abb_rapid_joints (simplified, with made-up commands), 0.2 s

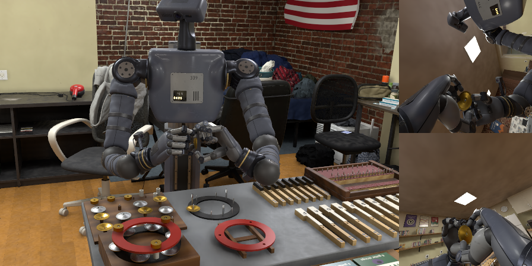R joints 23 8 -15 88 127 -47 -49, 554 4 249, 0 100 0, 59 1 81, 22, tips 17 21 106, 17 72 107, 6 45 64, -10 42 57, -22 41 52. L joints 45 9 -24 59 141 -89 -123, 555 -9 247, 8 -100 -4, 59 8 -81, 32, tips 16 -14 108, 16 -80 109, 6 -44 74, -10 -40 66, -21 -39 60. Torso joints 673. Base. Camera 1655 -98 584, -96 9 -27, 9 100 3
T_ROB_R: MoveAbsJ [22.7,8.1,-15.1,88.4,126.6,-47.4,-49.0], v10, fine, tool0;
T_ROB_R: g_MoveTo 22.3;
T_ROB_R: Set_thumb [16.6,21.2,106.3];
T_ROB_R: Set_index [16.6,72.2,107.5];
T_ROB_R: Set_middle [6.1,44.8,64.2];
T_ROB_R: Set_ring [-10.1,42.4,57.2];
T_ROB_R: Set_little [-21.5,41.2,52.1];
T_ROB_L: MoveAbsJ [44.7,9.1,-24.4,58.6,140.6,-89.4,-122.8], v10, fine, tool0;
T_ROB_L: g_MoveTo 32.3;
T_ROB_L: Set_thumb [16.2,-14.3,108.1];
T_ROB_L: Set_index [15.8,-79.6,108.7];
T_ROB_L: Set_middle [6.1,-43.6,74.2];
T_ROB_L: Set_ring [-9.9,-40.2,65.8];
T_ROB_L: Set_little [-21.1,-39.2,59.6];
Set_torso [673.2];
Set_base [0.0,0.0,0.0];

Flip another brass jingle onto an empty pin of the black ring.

T_ROB_R: g_MoveTo 7.4;
T_ROB_R: Set_thumb [16.7,24.4,105.2];
T_ROB_R: Set_index [16.9,68.3,106.2];
T_ROB_R: Set_middle [6.1,44.8,64.3];
T_ROB_R: Set_ring [-10.2,42.7,57.2];
T_ROB_R: Set_little [-21.2,41.3,52.1];
T_ROB_L: MoveAbsJ [44.6,9.1,-24.4,58.7,140.6,-89.3,-122.8], v10, fine, tool0;
T_ROB_L: g_MoveTo 32.4;
T_ROB_L: Set_thumb [15.8,-15.0,107.7];
T_ROB_L: Set_index [15.9,-79.4,108.5];
T_ROB_L: Set_middle [6.1,-43.6,74.3];
T_ROB_L: Set_ring [-10.0,-40.2,65.3];
T_ROB_L: Set_little [-20.9,-39.0,59.6];
